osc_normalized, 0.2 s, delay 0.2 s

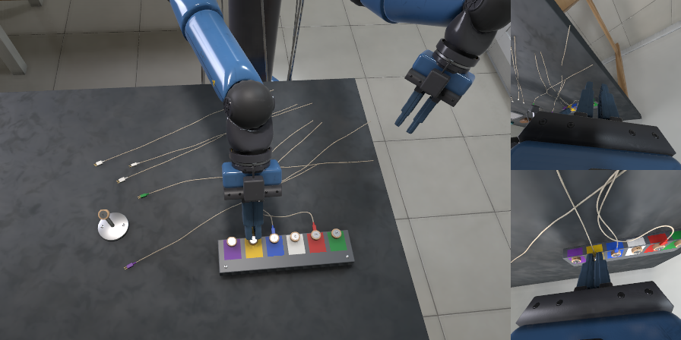R 682 30 42, 64 9 -77, -15 99 0, 5. L 477 306 114, 34 -26 -91, 59 81 -1, 14. Camera 915 14 691, -48 2 -88, -5 100 5

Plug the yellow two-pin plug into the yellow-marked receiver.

[-0.003, 0.000, 0.000, 0.000, 0.000, 0.000, 0.69, -0.003, 0.000, 0.000, 0.000, 0.000, 0.000, 0.70]
